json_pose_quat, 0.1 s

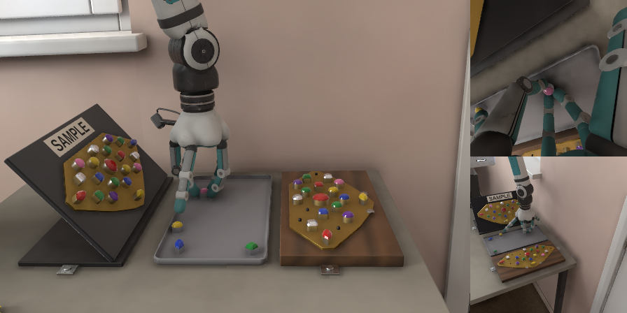R 470 260 760, 0 0 -100, 99 10 0, 14, tips 0 -15 148, 113 -37 129, 9 12 148, -9 13 147, -113 -36 129. Base. Camera 598 -587 1100, -8 95 -31, 100 6 -5
{"arm": {"position": [0.470, 0.260, 0.760], "rotation": [0.001, -0.669, -0.743, -0.001], "gripper": 0.014, "thumb": [0.000, -0.015, 0.148], "index": [0.113, -0.037, 0.129], "middle": [0.009, 0.012, 0.148], "ring": [-0.009, 0.013, 0.147], "little": [-0.113, -0.036, 0.129]}, "base": [0.000, 0.000, 0.000]}

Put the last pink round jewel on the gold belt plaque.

{"arm": {"position": [0.471, 0.260, 0.764], "rotation": [0.001, -0.669, -0.744, -0.001], "gripper": 0.000, "thumb": [0.000, -0.007, 0.143], "index": [0.108, -0.035, 0.134], "middle": [0.005, 0.007, 0.143], "ring": [-0.005, 0.007, 0.143], "little": [-0.107, -0.035, 0.134]}}
